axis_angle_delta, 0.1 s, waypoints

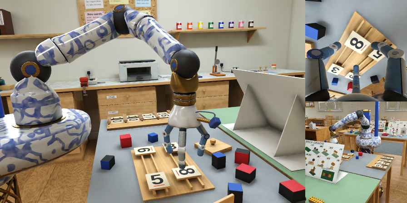R 362 -365 831, 0 3 -100, -95 33 1, 83, tips 0 -50 147, 43 25 147, -43 25 147. Base. Camera -24 -777 1118, 56 80 -23, 81 -58 -4

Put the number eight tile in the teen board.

position: -0.4 -1.0 -1.1; rotation: -0.24 -0.04 -0.97 4.5; gripper: 8.3; thumb: 0.0 0.0 0.0; index: 0.0 0.0 0.0; middle: 0.0 0.0 0.0
base: 0.0 0.0 0.0
